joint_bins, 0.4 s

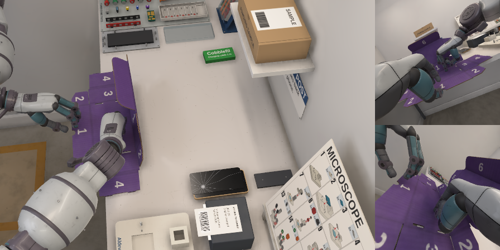R joints 102 39 -77 90 111 -39 -51, 803 13 18, 16 36 -92, 15 91 38, 0, tips 30 54 100, 26 60 154, 8 55 93. L joints 94 49 -86 138 -5 -85 94, 649 63 37, 52 -12 -85, -86 -4 -52, 22, tips 22 -38 152, 30 -79 154, 6 -82 154. Torso joints 327. Base. Camera 893 -789 1132, 9 59 -81, 99 -15 0

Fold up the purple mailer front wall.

128 128 128 128 128 128 128 0 128 128 128 128 128 128 128 128 128 125 128 125 125 122 131 131 67 128 133 129 128 125 129 128 126 128 127 128 128 128
